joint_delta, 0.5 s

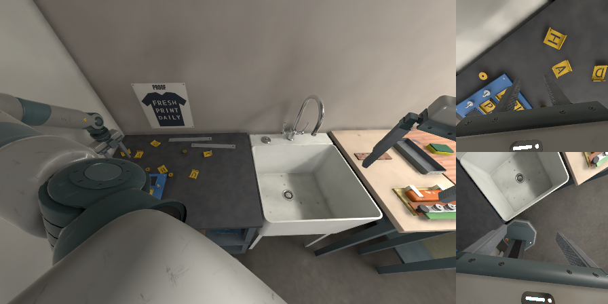R joints 115 36 -93 114 -67 92 -102, 504 -137 416, 0 0 -100, 0 -100 0, 128. L joints 61 110 -108 84 -70 46 71, 156 822 60, 0 -1 -100, 96 28 0, 61. Torso joints 863. Base. Head 39 48. Camera 114 53 706, 52 42 -75, 63 -78 0

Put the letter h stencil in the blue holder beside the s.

R500501500501500500500500 L558347411160698583007500 B500500500
